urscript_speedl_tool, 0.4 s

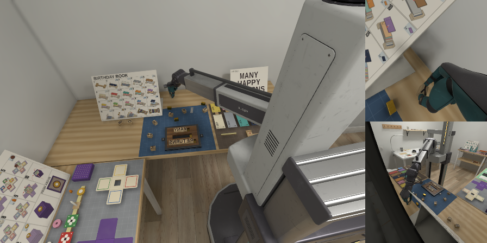R -142 775 1003, -7 100 -4, -41 1 91, 4, tips 15 31 122, 16 68 123, 7 32 75, -8 28 68, -17 30 59. Base. Camera 848, -6 72 69, 100 8 0

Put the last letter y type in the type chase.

speedl(in_tool([0.073, -0.169, -0.026, 0.14, 0.00, -1.53]), a=5)
rq_move(255)
set_thumb([0.000, 0.000, 0.000])
set_index([0.000, 0.000, 0.000])
set_middle([0.000, 0.000, -0.003])
set_ring([0.000, 0.000, -0.002])
set_little([0.000, 0.000, 0.000])
set_base([0.000, 0.000, 0.000])
